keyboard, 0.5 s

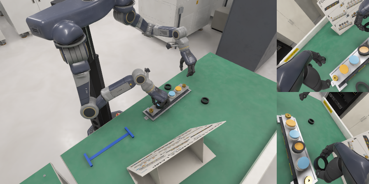R 100 798 670, 0 100 1, 98 1 -18, 41, tips 15 20 124, 23 75 125, 6 76 125, -10 42 56, -22 41 51. L 273 734 877, 0 100 1, -52 -1 85, 51, tips 15 -14 124, 24 -80 125, 6 -80 125, -10 -40 66, -21 -39 60. Base. Camera 906, -2 72 69, 100 3 0

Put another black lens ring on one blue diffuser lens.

R> a2 f5 w39 e18 x15
